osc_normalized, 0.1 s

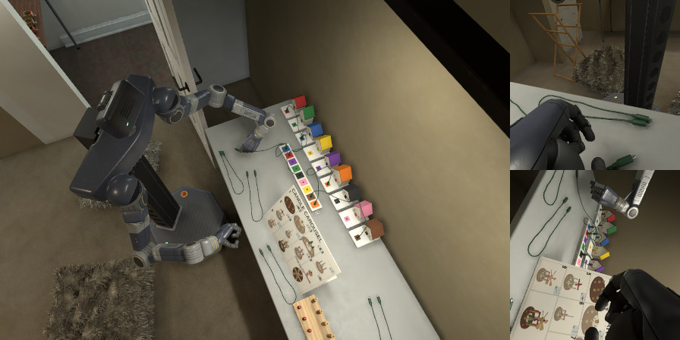R 497 -216 261, 76 7 -65, -9 100 -1, 11, tips 17 28 107, 17 66 108, 7 44 74, -10 40 66, -21 39 59. L 359 327 78, -45 12 -88, 27 96 0, 12, tips 18 -28 106, 18 -65 107, 7 -44 75, -10 -41 66, -21 -39 59. Base. Camera 679 -532 1607, -13 43 -89, 97 23 -3

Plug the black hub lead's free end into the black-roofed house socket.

[0.000, 0.000, 0.000, 0.000, 0.000, 0.000, 0.75, 0.000, 0.000, 0.000, 0.000, 0.000, 0.000, 0.000, 0.000, 0.000, 0.000, 0.000, 0.000, 0.000, 0.000, 0.000, -0.061, 0.022, -0.090, 0.001, 0.002, -0.015, 0.75, 0.000, 0.000, 0.000, 0.000, 0.000, 0.000, 0.000, 0.000, 0.000, 0.000, 0.000, 0.000, 0.000, 0.000, 0.000, 0.000, 0.000, 0.000]
